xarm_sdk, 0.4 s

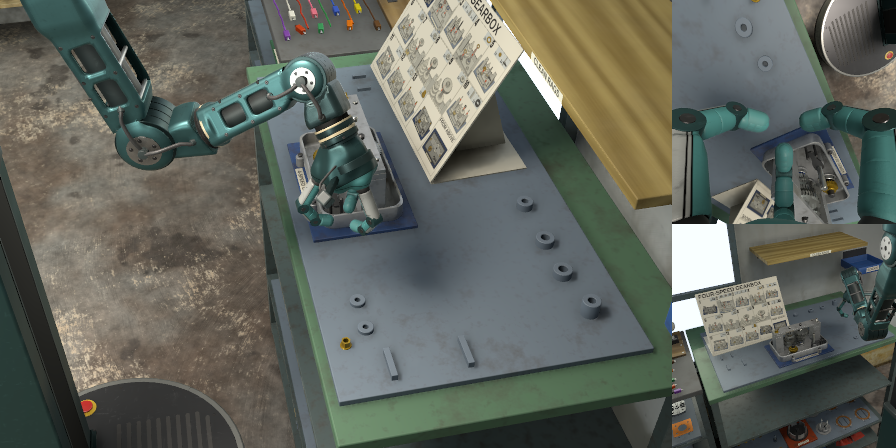R 461 -136 1008, 0 1 -100, -53 85 0, 33, tips 0 -24 136, 22 13 136, -21 12 136. Base. Camera 258 -1169 1941, 13 73 -66, 98 -19 -1
arm.set_servo_cartesian([460.9, -135.9, 1008.2, 179.8, 0.3, -148.0])
arm.set_gripper_position(188)
arm.move_thumb(0.0, -24.4, 136.2)
arm.move_index(21.7, 12.5, 136.4)
arm.move_middle(-21.1, 12.2, 136.3)
base.move(0.0, 0.0, 0.0)

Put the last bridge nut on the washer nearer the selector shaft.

arm.set_servo_cartesian([444.0, -227.4, 993.0, 180.1, 0.1, -145.1])
arm.set_gripper_position(186)
arm.move_thumb(0.0, -23.9, 136.2)
arm.move_index(21.8, 12.5, 136.3)
arm.move_middle(-21.4, 11.9, 136.2)
base.move(-0.1, 0.0, 0.0)
